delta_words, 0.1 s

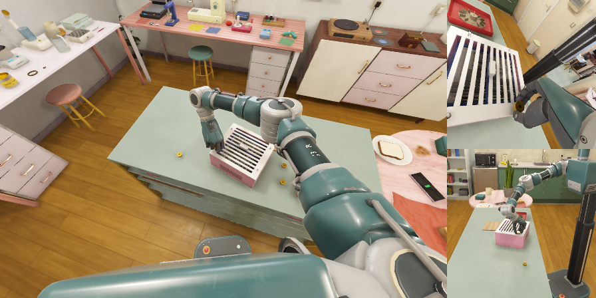R -30 604 394, -1 100 0, 40 1 -92, 19, tips 16 29 125, 24 63 125, 6 63 126, -10 40 64, -21 39 58. Base. Head -5 58. Camera 739, 0 85 53, 100 0 0

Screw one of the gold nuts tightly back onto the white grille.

R right 1 cw 5 close 15t500511497i499496499m500496498r500500497l500500498 B500500500 E501499
